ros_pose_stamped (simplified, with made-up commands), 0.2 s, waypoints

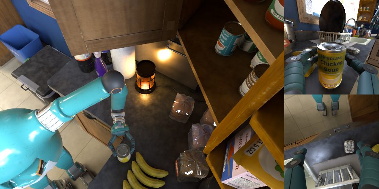R 370 34 174, 0 0 -100, 0 100 0, 126, tips 0 -75 146, 12 74 147, -12 74 147. L 338 383 82, 86 -52 0, -52 -86 0, 61, tips 0 39 145, 12 -39 147, -12 -39 147. Camera 584 276 1025, -39 35 -85, 66 75 1
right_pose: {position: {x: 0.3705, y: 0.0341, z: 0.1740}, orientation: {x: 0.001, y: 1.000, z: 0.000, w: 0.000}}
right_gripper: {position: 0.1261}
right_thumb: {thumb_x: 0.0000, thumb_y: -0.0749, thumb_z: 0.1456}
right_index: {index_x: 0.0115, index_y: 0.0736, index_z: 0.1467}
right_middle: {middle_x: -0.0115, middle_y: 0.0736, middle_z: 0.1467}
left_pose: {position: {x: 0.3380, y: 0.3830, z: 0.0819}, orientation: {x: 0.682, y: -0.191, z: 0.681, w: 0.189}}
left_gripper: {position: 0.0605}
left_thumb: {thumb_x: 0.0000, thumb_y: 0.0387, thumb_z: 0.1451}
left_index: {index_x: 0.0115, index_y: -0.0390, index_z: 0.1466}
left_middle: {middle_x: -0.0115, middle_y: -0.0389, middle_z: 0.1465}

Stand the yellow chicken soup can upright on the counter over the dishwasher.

right_pose: {position: {x: 0.3705, y: 0.0338, z: 0.1740}, orientation: {x: 0.001, y: 1.000, z: 0.000, w: 0.000}}
left_pose: {position: {x: 0.3380, y: 0.3830, z: 0.0779}, orientation: {x: 0.682, y: -0.190, z: 0.680, w: 0.189}}
left_gripper: {position: 0.0456}
left_thumb: {thumb_x: 0.0000, thumb_y: 0.0140, thumb_z: 0.1391}
left_index: {index_x: 0.0115, index_y: -0.0174, index_z: 0.1427}
left_middle: {middle_x: -0.0115, middle_y: -0.0183, middle_z: 0.1427}
